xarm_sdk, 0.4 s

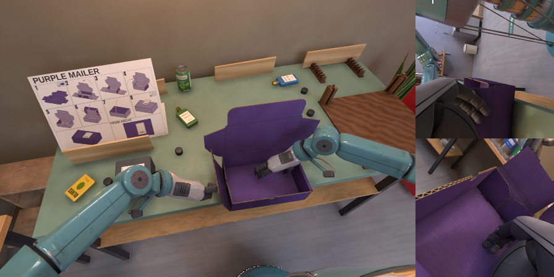R 454 -36 817, 14 1 -99, 3 100 1, 80, tips 14 -1 125, 20 94 125, 4 95 125. L 414 230 912, 50 -27 -83, 45 89 -2, 51, tips 15 -14 125, 21 -80 125, 4 -80 125. Base. Camera 143 228 1517, 59 -8 -81, -18 -98 -4
right.set_servo_cartesian([453.7, -36.1, 817.0, 179.4, 8.1, 178.3])
right.set_gripper_position(713)
right.move_thumb(14.3, -0.7, 124.6)
right.move_index(20.5, 94.5, 125.5)
right.move_middle(4.1, 95.1, 125.1)
left.set_servo_cartesian([414.2, 230.1, 912.4, -178.8, 34.3, 154.0])
left.set_gripper_position(453)
left.move_thumb(15.2, -13.7, 124.6)
left.move_index(21.4, -80.3, 125.5)
left.move_middle(3.5, -79.5, 125.4)
base.move(0.0, 0.0, 0.0)

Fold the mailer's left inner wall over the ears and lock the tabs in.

right.set_servo_cartesian([452.9, -38.5, 808.9, 180.5, 7.9, 178.3])
right.set_gripper_position(722)
right.move_thumb(15.4, -1.6, 124.6)
right.move_index(20.8, 95.3, 125.5)
right.move_middle(4.2, 94.8, 125.1)
left.set_servo_cartesian([418.4, 198.9, 918.5, -165.5, 25.1, 170.5])
left.set_gripper_position(458)
left.move_thumb(15.2, -13.6, 124.6)
left.move_index(21.3, -79.9, 125.5)
left.move_middle(3.7, -80.5, 125.8)
